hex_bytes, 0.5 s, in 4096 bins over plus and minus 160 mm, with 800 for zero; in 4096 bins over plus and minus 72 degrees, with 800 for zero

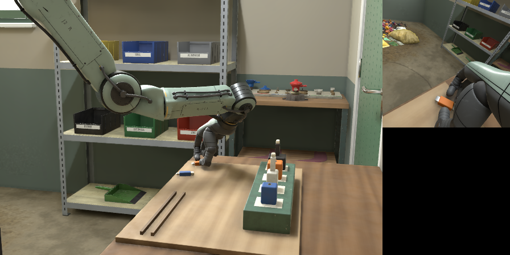R 29 386 1354, -25 97 -7, -27 0 96, 15, tips 22 32 128, 23 80 131, 8 52 89, -14 49 80. Base. Camera 1201, 0 20 98, 100 -1 0

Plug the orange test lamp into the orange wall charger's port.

7FC7FF835800800800E268008198008017E47FE800800800800800800800800800
